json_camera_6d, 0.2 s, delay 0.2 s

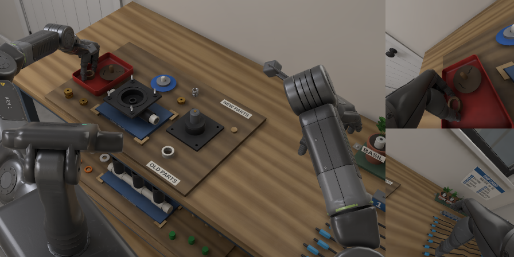R 265 15 994, 0 69 72, 77 -46 44, 96, tips 15 -12 123, 21 106 124, 4 106 125, -13 107 122, -28 104 102. L -332 -197 1612, 0 69 72, -43 65 -62, 30, tips 11 0 126, 19 -46 124, 6 -44 74, -10 -40 67, -22 -39 60. Base. Camera 1061, 0 -69 -72
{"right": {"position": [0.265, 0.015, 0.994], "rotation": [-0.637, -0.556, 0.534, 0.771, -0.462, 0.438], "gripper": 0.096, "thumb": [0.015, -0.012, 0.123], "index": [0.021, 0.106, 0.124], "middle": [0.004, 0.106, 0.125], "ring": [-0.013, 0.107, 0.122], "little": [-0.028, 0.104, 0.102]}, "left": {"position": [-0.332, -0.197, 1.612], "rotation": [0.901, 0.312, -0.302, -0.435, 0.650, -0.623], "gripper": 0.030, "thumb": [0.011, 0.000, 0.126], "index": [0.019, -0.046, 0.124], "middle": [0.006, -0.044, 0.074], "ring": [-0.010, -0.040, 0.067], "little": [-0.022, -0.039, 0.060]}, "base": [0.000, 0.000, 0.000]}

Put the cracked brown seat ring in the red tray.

{"right": {"position": [0.265, 0.015, 0.994], "rotation": [-0.637, -0.556, 0.534, 0.771, -0.462, 0.438], "gripper": 0.096, "thumb": [0.015, -0.012, 0.123], "index": [0.021, 0.106, 0.124], "middle": [0.004, 0.106, 0.125], "ring": [-0.013, 0.107, 0.122], "little": [-0.028, 0.104, 0.102]}, "left": {"position": [-0.332, -0.197, 1.612], "rotation": [0.901, 0.312, -0.302, -0.434, 0.650, -0.624], "gripper": 0.029, "thumb": [0.016, 0.001, 0.125], "index": [0.019, -0.043, 0.123], "middle": [0.006, -0.044, 0.074], "ring": [-0.010, -0.040, 0.067], "little": [-0.022, -0.039, 0.060]}, "base": [0.000, 0.000, 0.000]}
